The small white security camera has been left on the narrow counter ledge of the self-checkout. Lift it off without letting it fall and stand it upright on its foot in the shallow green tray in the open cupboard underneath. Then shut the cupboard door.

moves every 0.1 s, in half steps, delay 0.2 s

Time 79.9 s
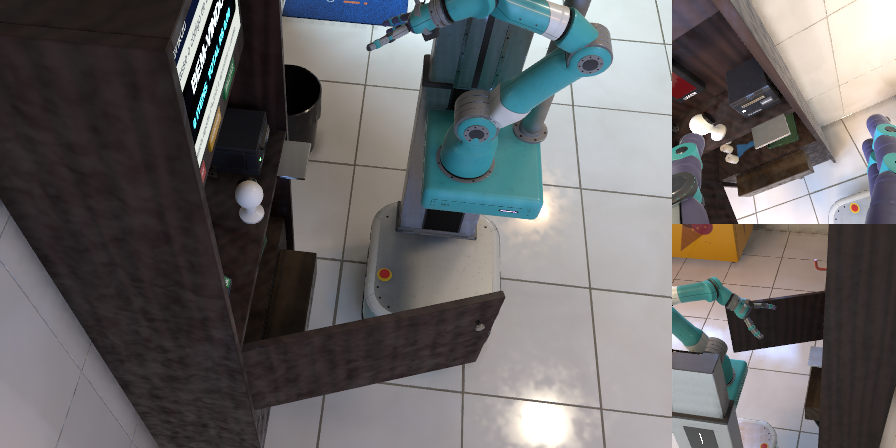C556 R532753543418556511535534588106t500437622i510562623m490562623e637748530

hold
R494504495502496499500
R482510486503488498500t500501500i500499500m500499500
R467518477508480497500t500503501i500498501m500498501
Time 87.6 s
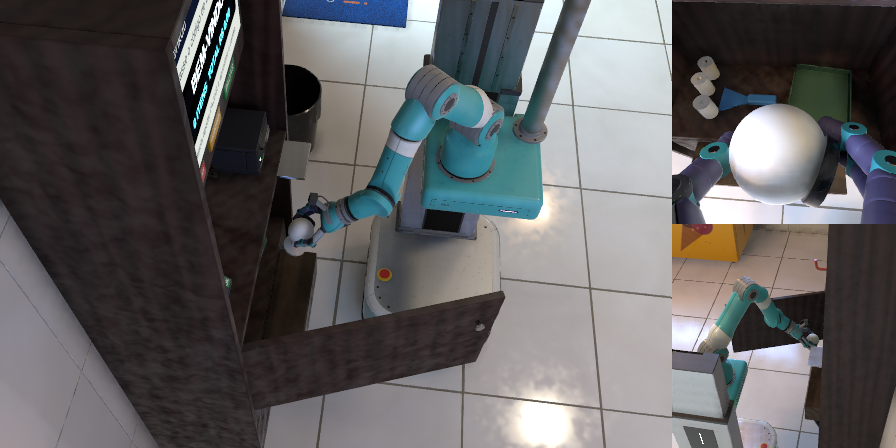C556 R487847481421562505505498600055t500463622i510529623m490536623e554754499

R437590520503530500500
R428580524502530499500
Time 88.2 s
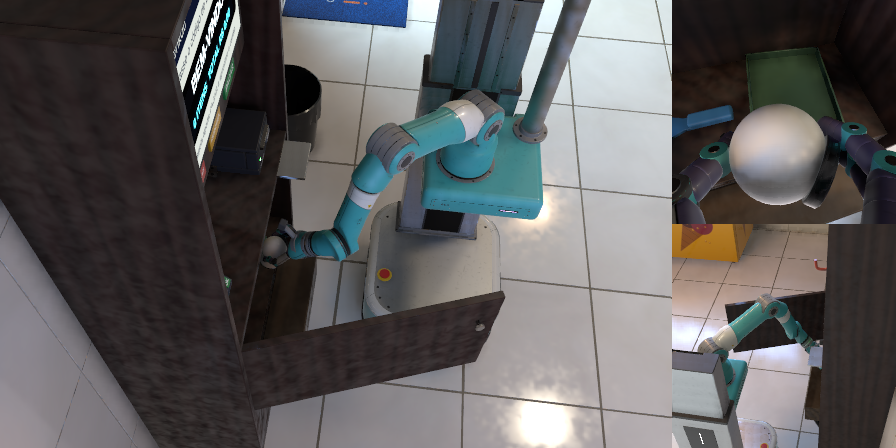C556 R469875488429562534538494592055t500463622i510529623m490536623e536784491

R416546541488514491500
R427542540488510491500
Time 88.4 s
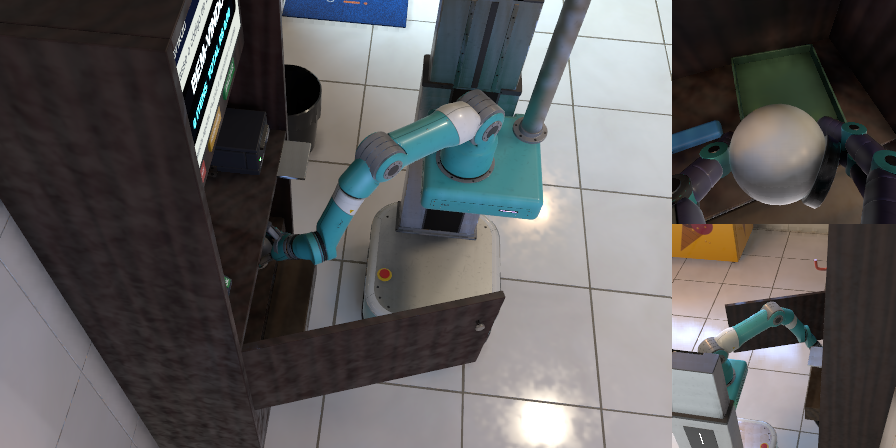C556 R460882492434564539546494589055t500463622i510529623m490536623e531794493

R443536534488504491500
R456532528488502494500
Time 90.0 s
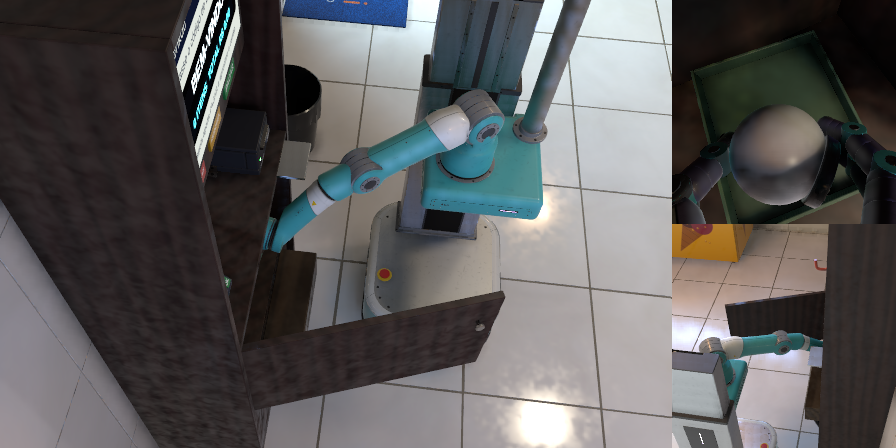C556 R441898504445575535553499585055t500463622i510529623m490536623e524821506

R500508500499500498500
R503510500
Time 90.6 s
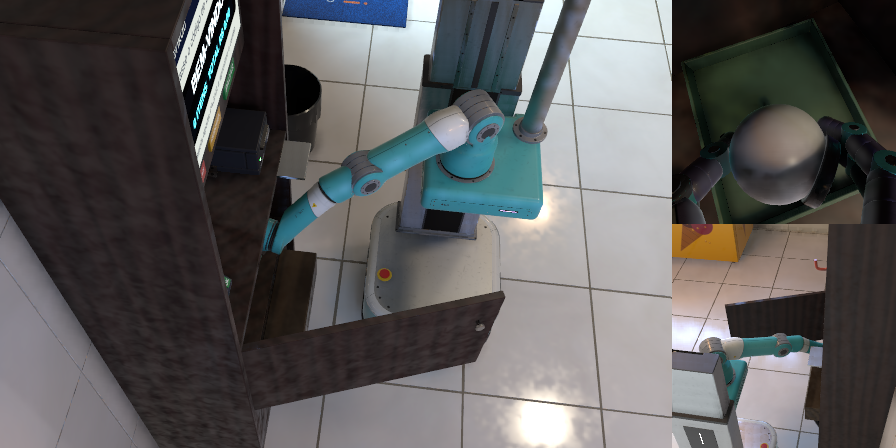C556 R442901504446577534553500585055t500463622i510529623m490536623e525824507

R500508500
R503508500
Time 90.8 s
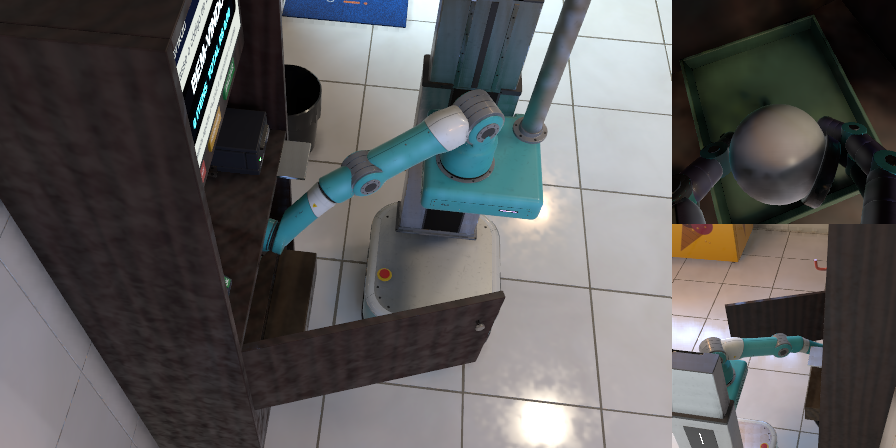C556 R442902504446577534553500585055t500463622i510529623m490536623e525825507

R500498500
R500498500
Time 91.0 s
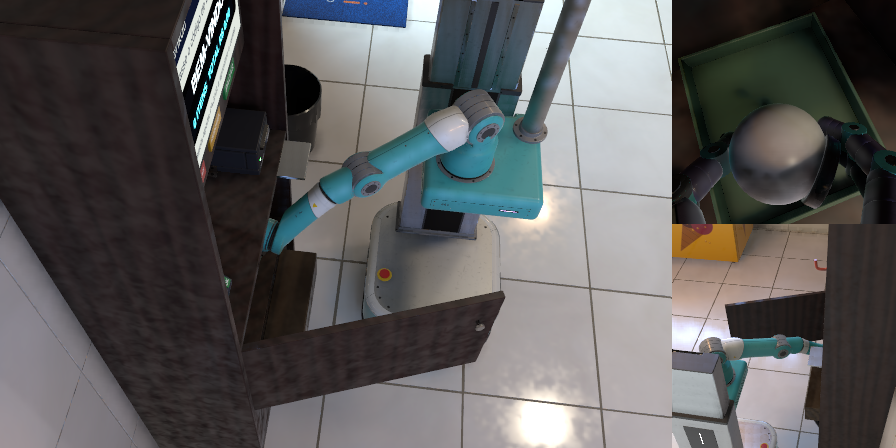C556 R442903504446577534553500585055t500463622i510529623m490536623e525827507

hold
hold
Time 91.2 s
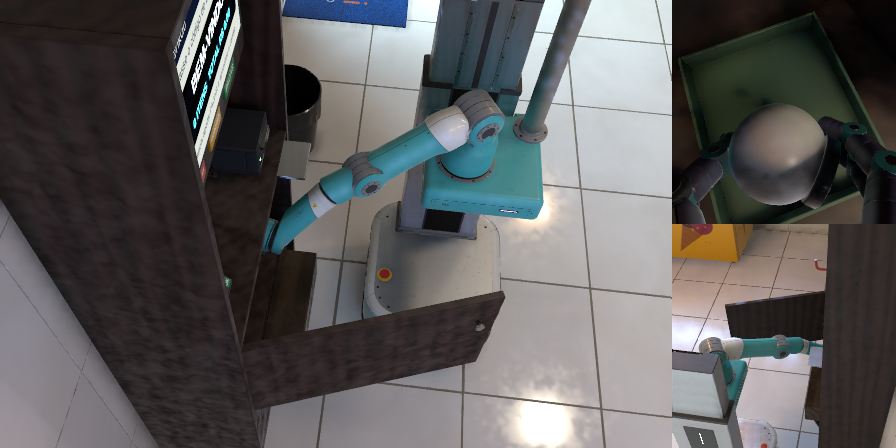C556 R442903504446577533553500585055t500463622i510529623m490536623e525826507

hold
hold
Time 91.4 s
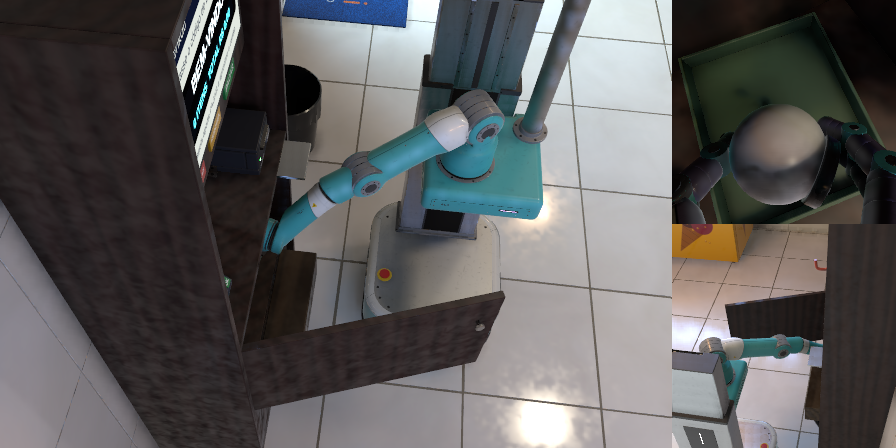C556 R442903504446577534553500585054t500463622i510529623m490536623e525826507

Rt500519497i500490499m500481497
R503500500t500506500i500497500m500494500
Rt500499500i500501500m500501500
Rt500498500i500502500m500502500
R500500500t500497500i500503500m500503500
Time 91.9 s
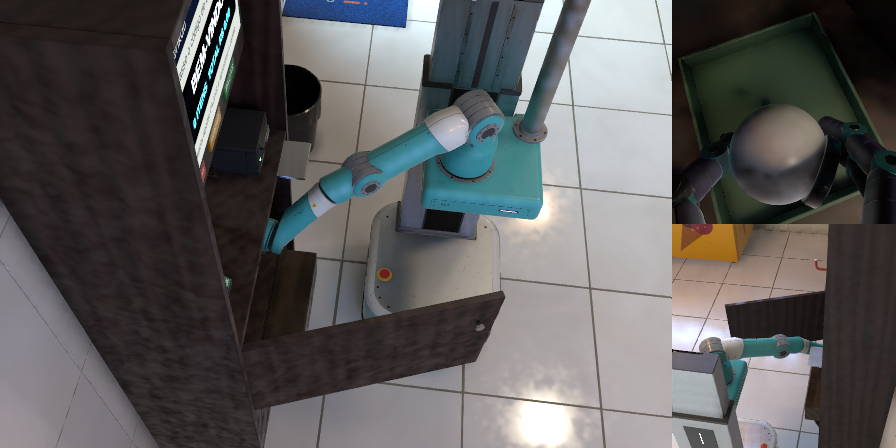C556 R442903504446577534553500585056t500463622i510529623m490536623e525825507

Rt500496500i500505500m500504500
Rt500488500i500520500m500513500
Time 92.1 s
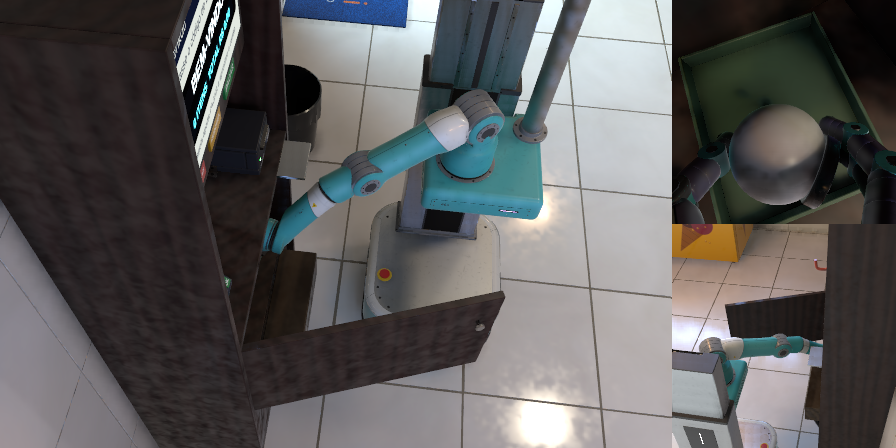C556 R442903504446577534553500585059t500461622i510530623m490538623e525825507

Rt500490500i500518500m500511500
Rm500507500
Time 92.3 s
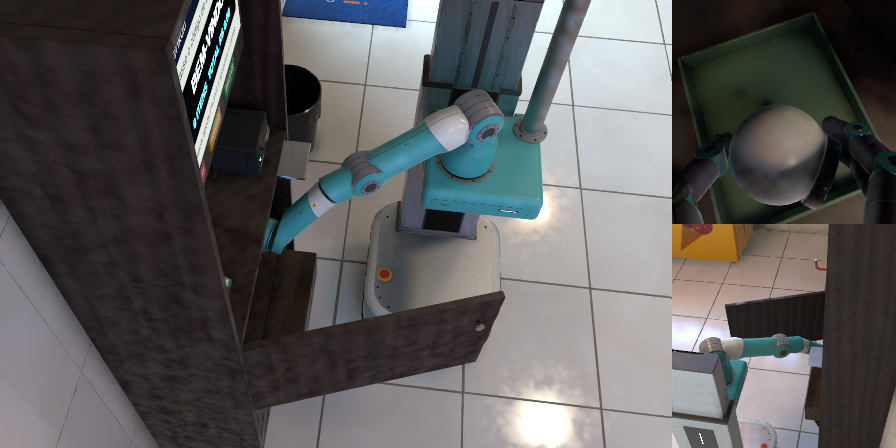C556 R442903504446577534553500585063t500459622i510532623m490540623e525825507

hold
Ri500501500
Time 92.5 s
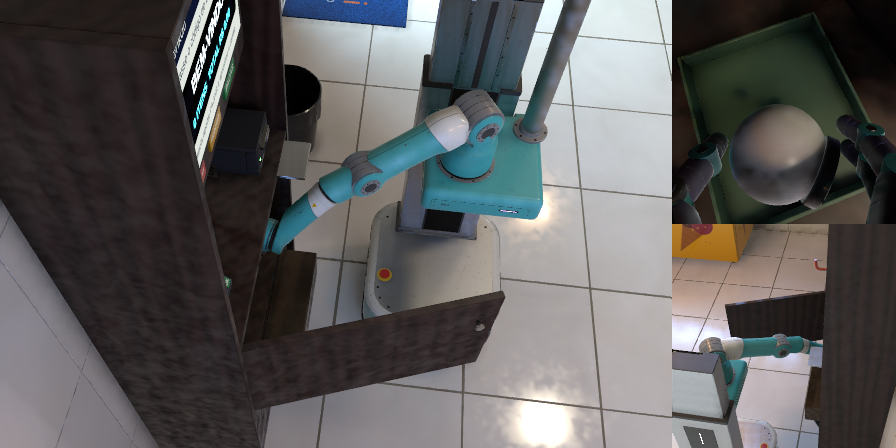C556 R442903504446577534553500585081t500451622i510545624m490548623e525825507

R502498499
R504490495
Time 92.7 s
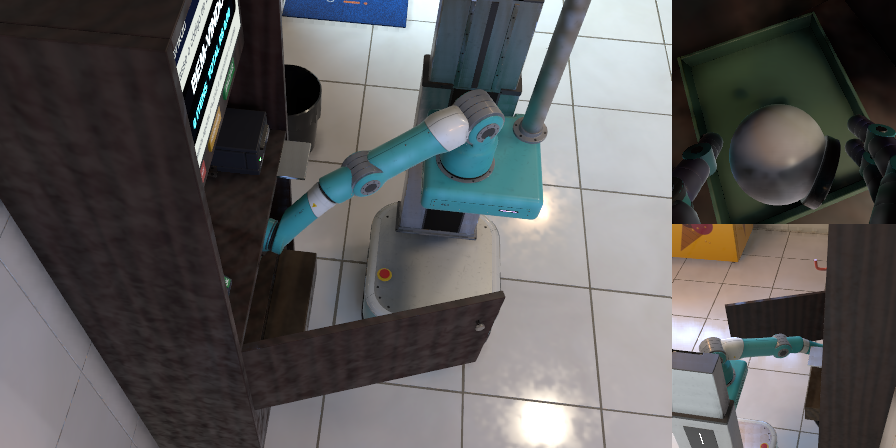C556 R442903504446577534553500585086t500450622i510550623m490550623e525825507

R507478490
R516466485
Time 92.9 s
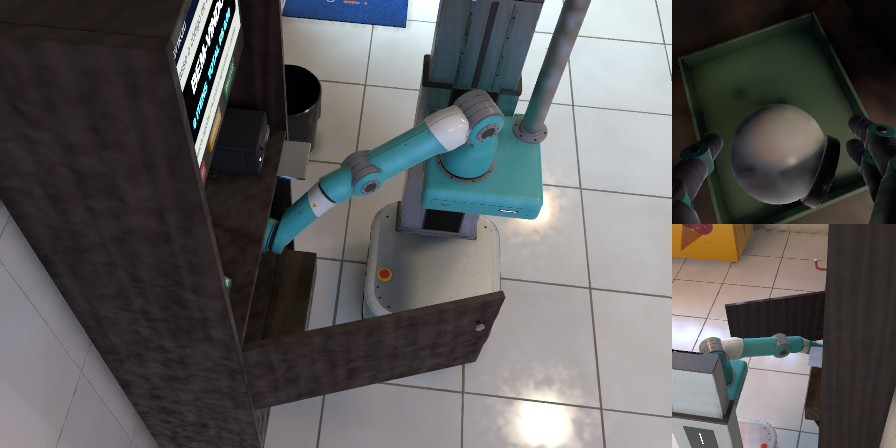C556 R442902504446577534553500585086t500450622i510550623m490550623e525825507

R527460482t500501500
R543450475m500499500
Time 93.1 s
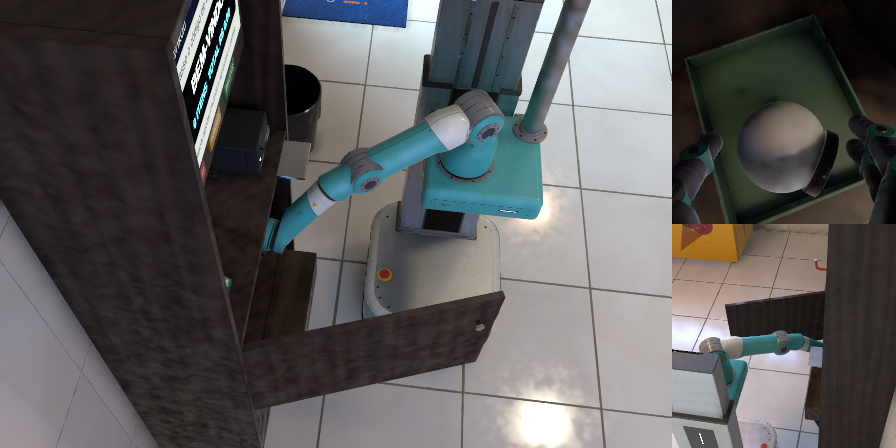C556 R443900503446577534553500585086t500449622i510550623m490550623e524821506

R555442466503500500500t500504500i500497500m500497500
R565438453504498502500t500505500i500496500m500496500
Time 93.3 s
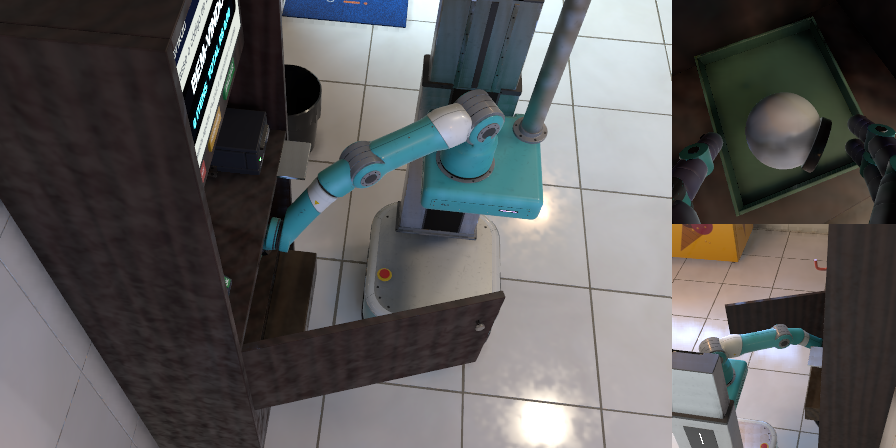C556 R446895501446577533553500585086t500450622i510550623m490550623e524813504

R570440447505498504500t500508500i500492500m500492500
R574442442506498505500t500509500i500489500m500489500
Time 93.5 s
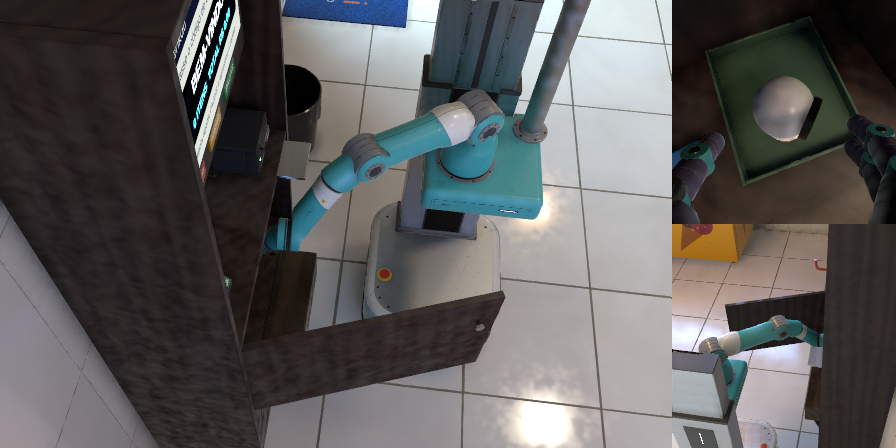C556 R452889497445576534552500585082t500452622i510548623m490548623e525803501

R574446439508496507500t500508500i500489500m500489500
R572448436505496506500t500506500i500489500m500489500
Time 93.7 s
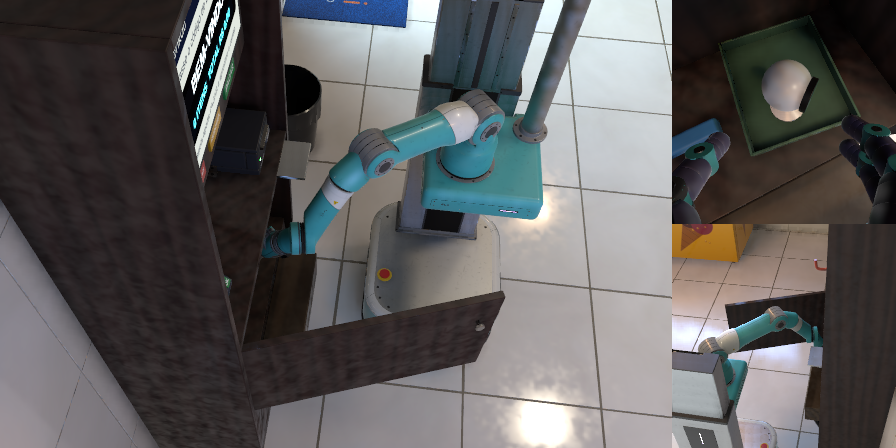C556 R460883491443575534551500586073t500456622i510544623m490544623e529794497

R572448436505496506500t500505500i500488500m500488500
R572446436505494506500t500505500i500488500m500488500
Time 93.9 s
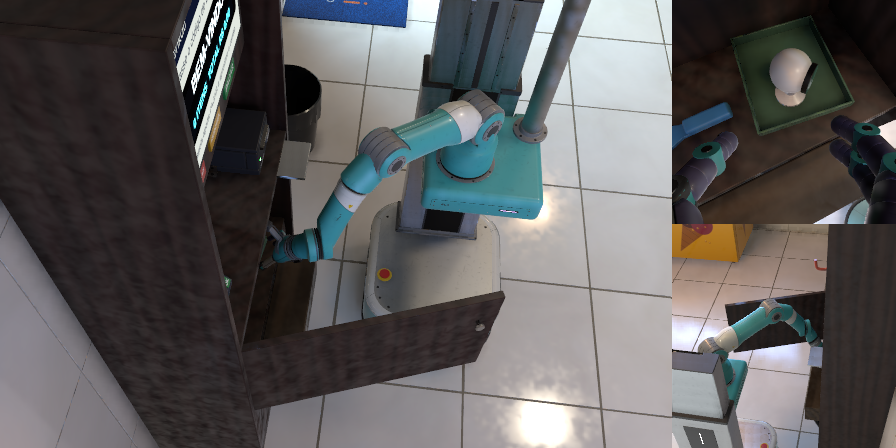C556 R468877484440572535550499587061t500461622i510537623m490537623e534787492

R568444434505492506500t500506500i500488500m500488500
R563440434502492506500t500510500i500489500m500489500
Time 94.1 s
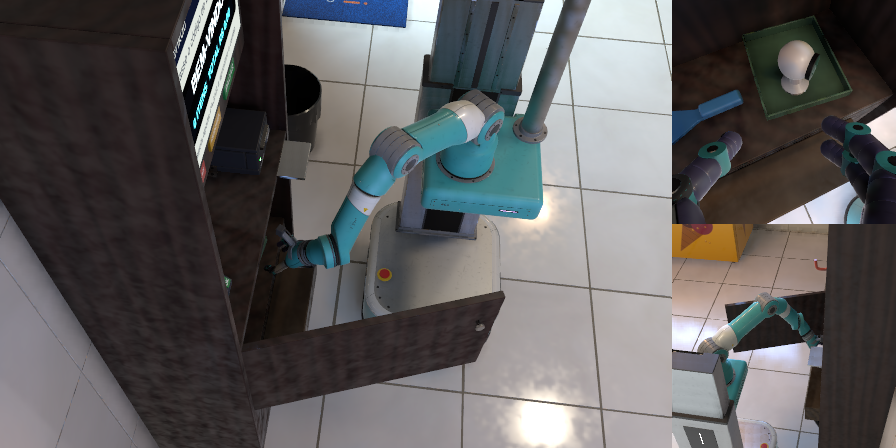C556 R475872478438570535548499588052t500464622i510530623m490530623e539782488

R560438434502492506500t500512500i500492500m500492500
R558434434502492503500t500512500i500494500m500494500
